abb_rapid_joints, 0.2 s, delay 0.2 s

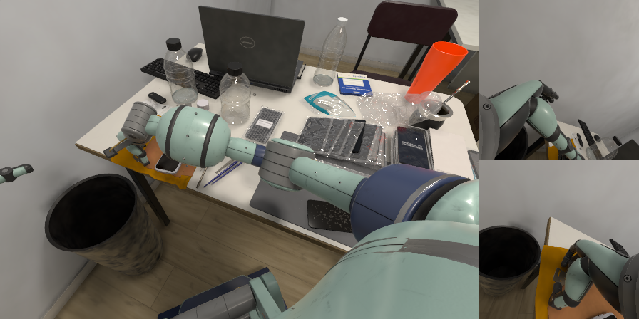R joints 53 2 -60 73 26 -68 34, 618 92 -4, 0 0 -100, 91 42 0, 21, tips 16 22 106, 17 72 107, 6 44 74, -10 40 66. L joints -8 18 14 146 24 -56 86, 480 255 220, 71 -68 -20, -69 -72 -1, 96, tips 15 12 123, 21 -106 124, 4 -106 125, -13 -107 122. Torso joints 316. Camera 118 -28 505, 59 -24 -77, -37 -93 0
T_ROB_R: MoveAbsJ [53.2,2.2,-60.5,72.8,25.9,-68.3,33.6], vmax, fine, tool0;
T_ROB_R: g_MoveTo 21.0;
T_ROB_R: Set_thumb [16.3,21.8,106.3];
T_ROB_R: Set_index [16.7,72.1,107.0];
T_ROB_R: Set_middle [6.1,43.6,74.4];
T_ROB_R: Set_ring [-10.1,40.3,66.5];
T_ROB_L: MoveAbsJ [-7.7,17.9,13.8,145.5,23.9,-56.3,86.1], vmax, fine, tool0;
T_ROB_L: g_MoveTo 96.0;
T_ROB_L: Set_thumb [15.0,11.9,123.1];
T_ROB_L: Set_index [21.1,-105.6,124.2];
T_ROB_L: Set_middle [4.0,-106.2,125.3];
T_ROB_L: Set_ring [-12.6,-106.9,121.5];
Set_torso [316.0];

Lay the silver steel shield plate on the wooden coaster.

T_ROB_R: MoveAbsJ [53.2,2.2,-60.5,72.5,25.9,-68.1,33.5], vmax, fine, tool0;
T_ROB_R: g_MoveTo 13.6;
T_ROB_R: Set_thumb [17.3,25.8,106.3];
T_ROB_R: Set_index [17.8,66.3,107.3];
T_ROB_R: Set_middle [6.1,42.8,74.1];
T_ROB_R: Set_ring [-10.1,41.0,66.2];
T_ROB_L: MoveAbsJ [-7.6,18.0,13.8,145.5,23.9,-56.3,86.1], vmax, fine, tool0;
